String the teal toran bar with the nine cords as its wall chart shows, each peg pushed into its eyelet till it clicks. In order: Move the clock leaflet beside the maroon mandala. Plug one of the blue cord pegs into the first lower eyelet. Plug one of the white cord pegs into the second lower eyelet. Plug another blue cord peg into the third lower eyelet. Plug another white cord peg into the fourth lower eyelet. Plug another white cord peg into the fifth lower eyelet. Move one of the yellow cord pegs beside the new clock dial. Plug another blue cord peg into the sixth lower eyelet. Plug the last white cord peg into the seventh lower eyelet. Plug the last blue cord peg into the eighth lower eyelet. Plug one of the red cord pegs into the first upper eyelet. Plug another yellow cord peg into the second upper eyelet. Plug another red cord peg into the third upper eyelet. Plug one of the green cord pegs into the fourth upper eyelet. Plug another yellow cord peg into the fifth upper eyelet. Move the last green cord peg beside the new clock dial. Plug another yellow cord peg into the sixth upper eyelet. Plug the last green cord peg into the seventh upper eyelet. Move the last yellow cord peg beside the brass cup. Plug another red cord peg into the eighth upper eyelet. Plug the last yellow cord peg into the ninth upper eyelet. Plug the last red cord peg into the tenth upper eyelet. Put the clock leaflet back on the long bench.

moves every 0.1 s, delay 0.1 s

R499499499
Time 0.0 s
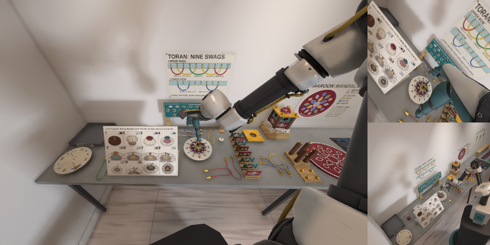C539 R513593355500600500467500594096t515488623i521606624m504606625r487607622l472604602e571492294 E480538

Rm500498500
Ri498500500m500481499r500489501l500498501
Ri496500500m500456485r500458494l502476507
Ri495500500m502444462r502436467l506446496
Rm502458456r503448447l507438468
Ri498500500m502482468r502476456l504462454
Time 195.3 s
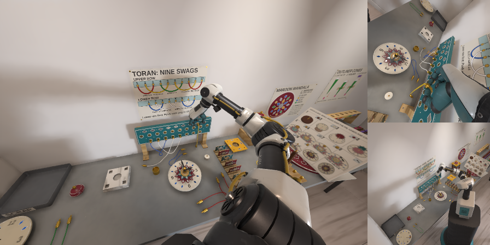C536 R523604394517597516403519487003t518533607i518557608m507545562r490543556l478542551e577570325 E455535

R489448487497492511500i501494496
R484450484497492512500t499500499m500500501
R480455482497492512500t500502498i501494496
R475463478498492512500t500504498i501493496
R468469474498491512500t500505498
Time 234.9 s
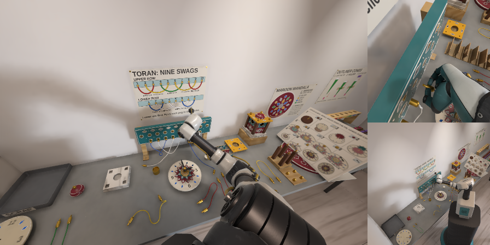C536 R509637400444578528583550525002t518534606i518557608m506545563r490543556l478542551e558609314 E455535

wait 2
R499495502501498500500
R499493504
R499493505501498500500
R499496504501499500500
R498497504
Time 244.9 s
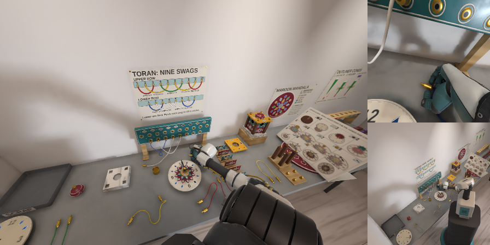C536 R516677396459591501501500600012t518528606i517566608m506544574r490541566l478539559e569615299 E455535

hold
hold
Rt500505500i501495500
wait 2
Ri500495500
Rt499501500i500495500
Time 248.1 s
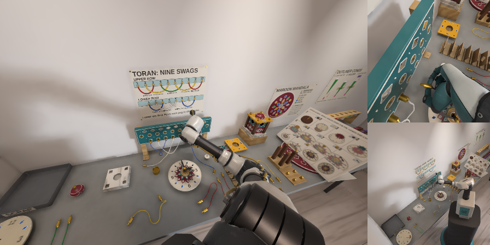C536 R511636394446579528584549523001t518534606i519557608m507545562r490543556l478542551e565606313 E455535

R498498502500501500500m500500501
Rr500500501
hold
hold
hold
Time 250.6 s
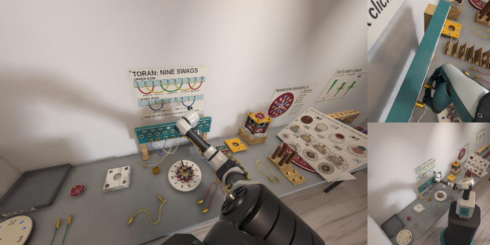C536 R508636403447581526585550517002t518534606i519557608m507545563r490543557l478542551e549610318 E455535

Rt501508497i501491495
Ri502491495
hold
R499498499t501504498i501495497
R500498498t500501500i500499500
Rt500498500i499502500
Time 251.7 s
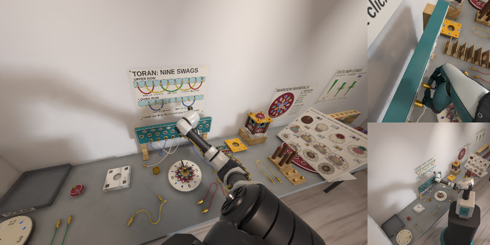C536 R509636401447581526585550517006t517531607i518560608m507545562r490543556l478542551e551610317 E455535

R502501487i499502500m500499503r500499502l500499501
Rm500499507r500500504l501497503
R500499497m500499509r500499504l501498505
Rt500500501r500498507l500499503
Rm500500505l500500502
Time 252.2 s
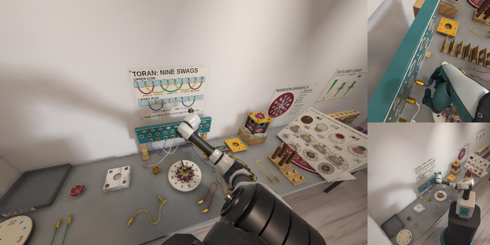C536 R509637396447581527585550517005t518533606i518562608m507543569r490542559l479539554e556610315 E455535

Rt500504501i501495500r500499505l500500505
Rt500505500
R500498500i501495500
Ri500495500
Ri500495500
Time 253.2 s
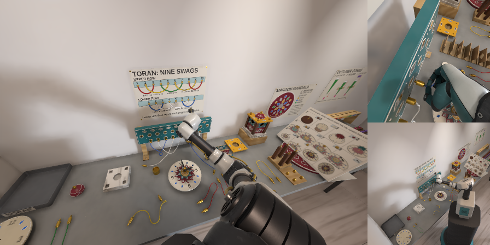C536 R509637397447581526585550517000t518539607i520551609m507543574r490540566l478539560e556610315 E455535

R499498500t500506499i500497498
R498498502t500503498
R497497505t501507495i502492494m500500499r500500498l501500498
R497497508t502511492i503488491m500500497r500500497
R496497509t502513491i503487490l501500497
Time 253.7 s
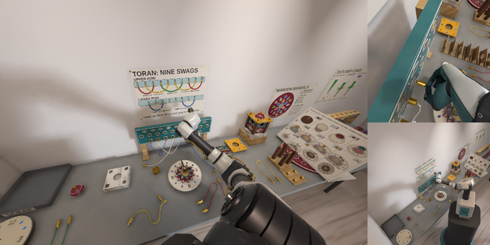C536 R509636398447581526585550517000t517540607i519551609m507543573r490540565l479539559e554610315 E455535

R497498508m500500497r500500497l501500497
Rm500500497r500500497
R498498505m500500497r500500497l500500498
Rm500500497r500500497l500500498
Rm500500497l500500498
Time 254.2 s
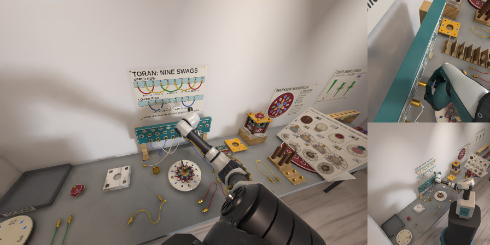C535 R509636400447581526585550517000t517541607i519551608m507544568r490540561l479539555e551610317 E455535

Rm500500497r500501497l500501498
Rm500500497l500501498
Rl500501498
R498498502t502511493i503489492l500500499
R499498499t501503497i501498496m500500502r500500502l500500502
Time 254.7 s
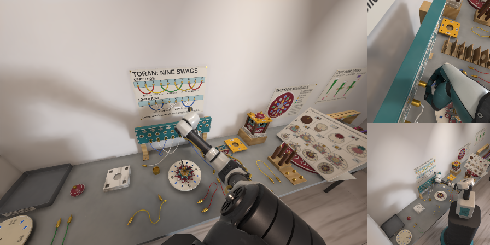C535 R509636400447581526585550517000t517541607i519551608m507544564r490541557l479541552e551611317 E455535

R500498497t500492499i499510499m499500507r500499504l500499504
Rt500488501i498514500r500499508l500499507
R502495496t500486502i498515501
R504490493t500492501i499508500m500500502r499501504
R505485488500499500500t500498499i500502500m500500502r500500502
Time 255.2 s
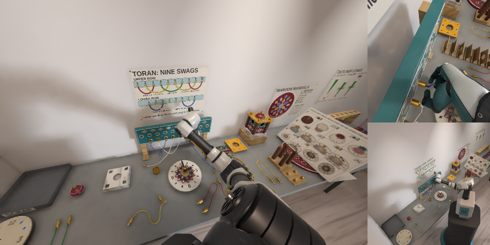C536 R509636399447581527585550517011t517528608i517566608m506544571r490540565l478539559e553610316 E455535

R503484484500497500500m500500503
R496485480500494500500
R487487476499492501500
R482488475499491501500m500500501
R482490479499492501500
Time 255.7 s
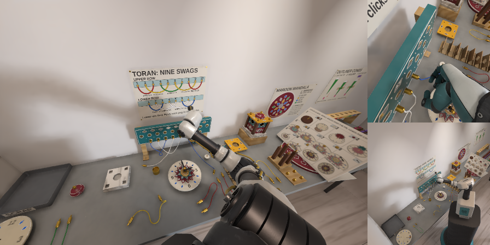C536 R507629390445580522583550524012t517528606i518566608m506543574r490540566l478539559e562606316 E455535

R487493485499494501500
hold
R498498497
hold
hold
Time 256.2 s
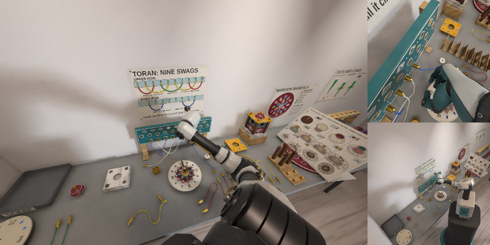C536 R504627386443580518581552529011t517528606i518566608m506543574r490540566l478539559e563606315 E455535

hold
hold
B499507500
B498521500
B497536499
B496547499
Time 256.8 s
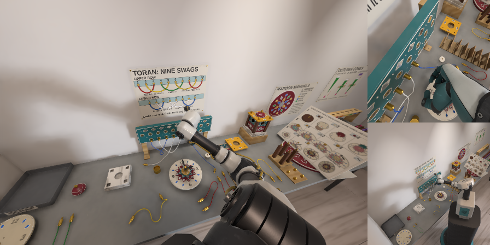C536 R503628384442580517581552528011t517528606i518566608m506543574r490540566l478539559e561606314 E455535

B496552499
B496550500
B497541500
B498527500
hold
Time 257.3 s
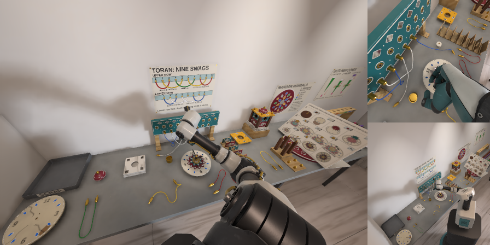C535 R504627387443580518581551529011t517528606i518566608m506543574r490540566l478539559e566606318 E455535

hold
hold
hold
hold
hold
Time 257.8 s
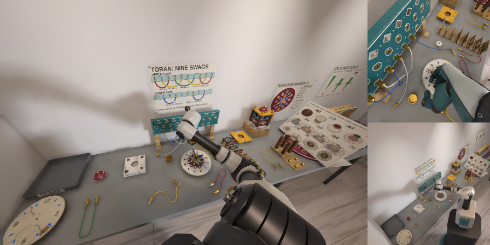C536 R503628385442580517581552528011t517528606i518566608m506543574r490540566l478539559e562605314 E455535

hold
hold
hold
R491506500502495500500
R481514499505488501500
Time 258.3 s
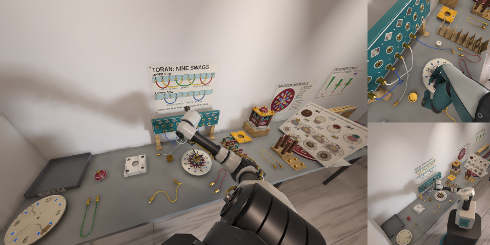C536 R504627386443580518581552529011t517528606i518566608m506543574r490540566l478539559e563606315 E455535

R467524499508480501500
R460530499510476500500
R454535499512473498500
R451537498514472496500
R450537498516472494500
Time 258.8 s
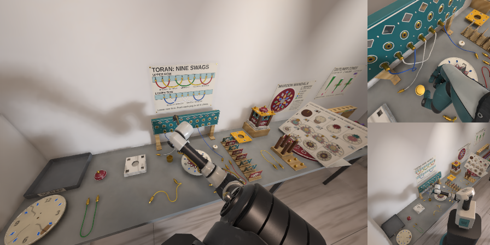C536 R487641386439579507565545562011t517528606i518566608m506543574r490540566l478539559e548620307 E455535

R449536498517473492500
R453533502517475490500
R458530505516476489500
R467527511515479488500
R474524515514481489500
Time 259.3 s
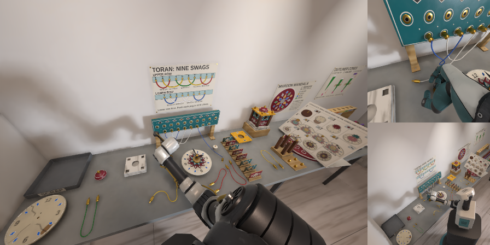C536 R466658387449586503536518592011t517528606i518566608m506543574r490540566l478539559e525629295 E455535

R481519518512485491500
R487515517509489493500
R493508511506494495500
hold
hold
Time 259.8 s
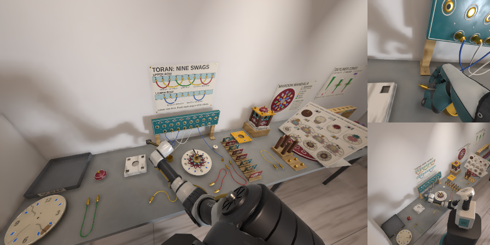C536 R460666394460591507518500598011t517528606i518566608m506543574r490540566l478539559e515627296 E455535

hold
hold
hold
R500505503500499500500
R499512506500498501500
R499516507
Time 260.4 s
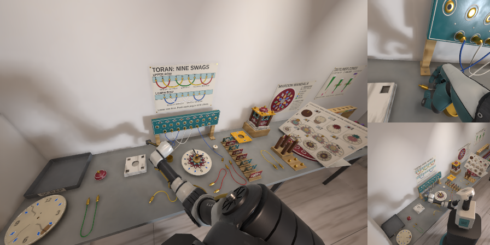C536 R459667395460591508518500598011t517528606i518566608m506543574r490540566l478539559e515627297 E455535

R498514505500499500500
R498512504500499500500
R498510502
R499509500
R499507499
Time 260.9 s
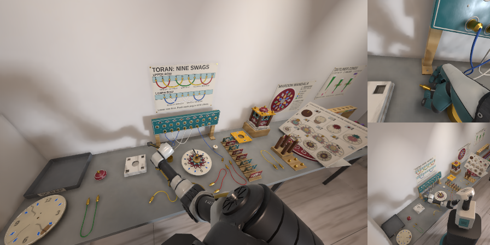C536 R459674398459591506516500599011t517528606i518566608m506543574r490540566l478539559e513625299 E455535

R498505499
R498503499
R499501499
hold
hold
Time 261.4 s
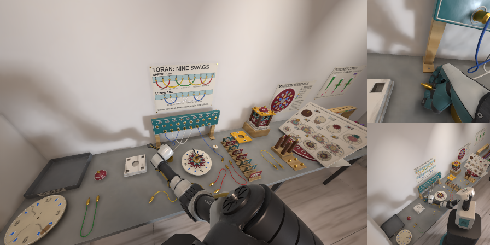C536 R458677398459591506516500599011t517528606i518566608m506543574r490540566l478539559e512625299 E455535

Rt500505500i500495500
hold
Ri500495500
Ri501495500
Ri501495500
Rt500497500i501495500
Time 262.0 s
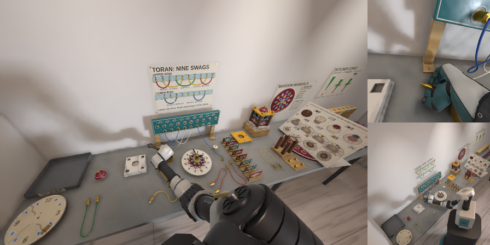C536 R458677398459591506516500599004t518533606i518561608m506543574r490540566l478539559e512625300 E455535

Rt500499499i500499499
Rt500504498i500497498m500500498r500501498l501500499
Rt501509496i501494496m500500497r500500497l501500497
Ri501493496m500500497
R502494496t501506498i501494498m500500497r500500497
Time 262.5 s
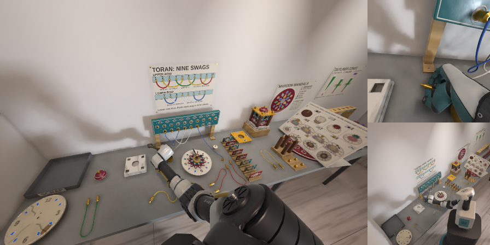C536 R458677398459591506516500599002t518534605i519557607m506543573r490540565l479539558e512625299 E455535

R504485492t500503500i500497499m500500497r500500497l500500498
R509475488m500500497l500500498
R513470485501501500500i501496498m500500497r500500497l500501498
R518470485502503500500m500500497l500501498
R520473488503504500500t501505497i501495497m500500497r499500497l500501498
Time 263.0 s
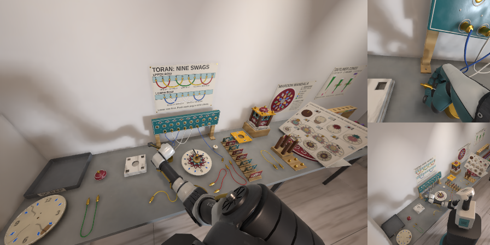C536 R461670394459591507516500599001t518534606i518558608m506543568r491540561l479540555e517628296 E455535

R522476492502505501500t501506497i501494497m500500497r499501497l500501498
R521479495502506502500i501493497l500501498
R522480497501507502500i501494497m500501498
R525480498500508503500t500503499i500496498r500501499
R529478500499509504500m500501499r500502499
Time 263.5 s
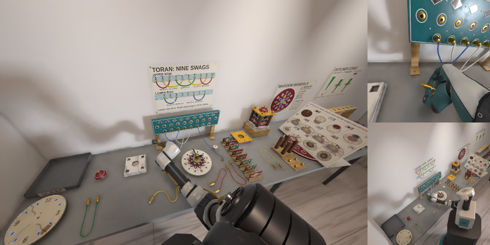C536 R471660391459590514525497597001t518534606i518557608m506544564r490541557l478541552e527630292 E455535

R533477502498512505500i501496498
R537476506496514506500
R540476509493516507500
R541477513491517507500
R542480515490518506500
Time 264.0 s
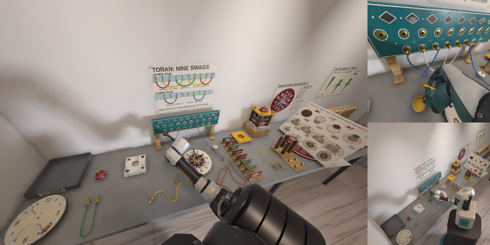C536 R487650393454587518544505590002t518534606i519557608m506545563r490543556l478542551e543627297 E455535

R542482517490518505500
R542484518489518504500
R543486518489518504500
R543488518490517504500t501504498i501495498
R547489519490519504500i501496498
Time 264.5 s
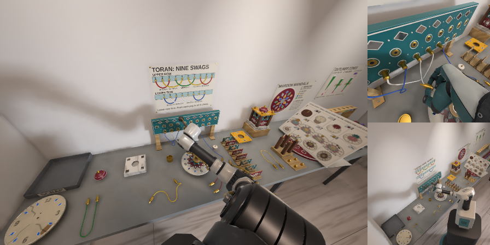C536 R507642401451585518567523571002t518534606i519557608m506545563r490543556l478542551e559614309 E455535

R552489521490521506500t500503498i500496498
R556489522490523508500
R558489524491525510500
R550489524493523510500t501504498i501495497
R538491523496518508500t501505498i501494497
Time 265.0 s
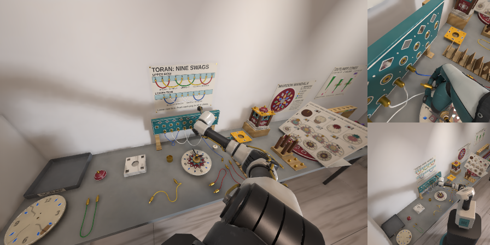C536 R532638411448582522582542539002t518534606i518558608m506545563r490543556l478542551e573594317 E455535

R522493521498511505500t501506497
R507496518499506503500t500503499i501496498
R498498513499502501500
Rt500504498i501495497
Rt500503499i500496498
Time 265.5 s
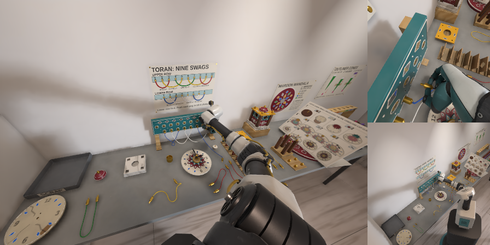C536 R542636421445579528583551521002t518534606i519557608m506545563r490543556l478542551e567593322 E455535

hold
R500498498i501496498
hold
R499498499
R498498503500503499500
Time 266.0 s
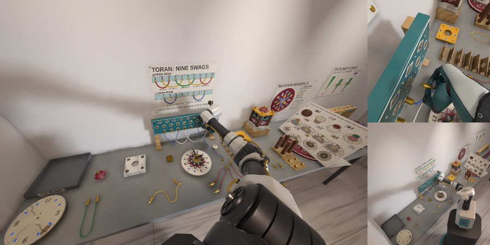C536 R541636422445579528584550521002t518534606i519557608m506545563r490543556l478542551e565594323 E455535

R496498506499505499500
R495498507499505499500
R496497506499503500500
R497498505
R498498504500501500500
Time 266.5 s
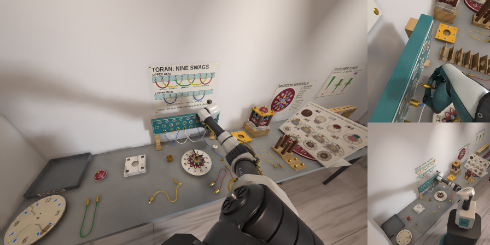C536 R540636425447580530585550516002t518534606i519557608m506545563r490543556l478542551e558596325 E455535

R498498503
R498497503
R498498504
R498498505
hold
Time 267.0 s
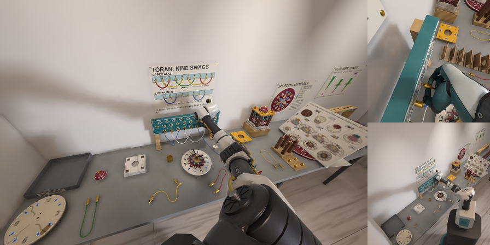C536 R540636427448580530585550515002t518534606i519557608m506545563r490543556l478542551e552596327 E455535

Rt501504498i501495498
Rt501505497i501494497
Rt501506497
Rt501507497i501493496
R499498499i501492496
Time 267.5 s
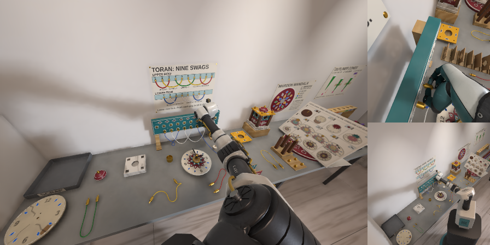C536 R539636429448580530585550515002t517534606i519557608m506545563r490543556l478542551e551595328 E455535

Rt502508496
Rt501504498i501496498
R500498498t500499500i501500500
Rt500497501i500502500
R500498497t500497501i500502500
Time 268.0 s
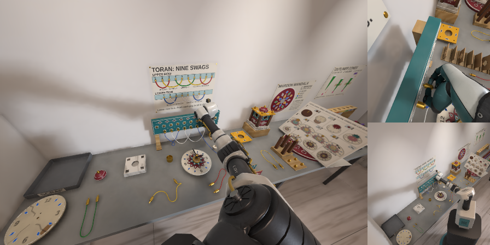C536 R539636429448580530585550515002t517534606i519558608m506545563r490543556l478542551e551595328 E455535

R501498494t500498500
R502499488t500500499
R503499484t500501499
R503500483
R502500487i499502500m500499504r500499504l500499503
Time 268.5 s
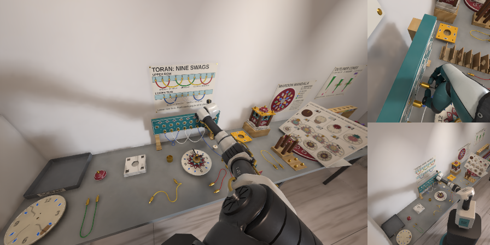C536 R540636425448580530585550515005t517532606i519560608m506545563r490543556l478542551e556596326 E455535

R501500492t500500501m500500506
Rm500500506r500497505l501497504
Rm500500506r500499505l501499504
R499498499m500499505r500499505l501499504
Rt500505500i500495500m500499504r500500504l500500504
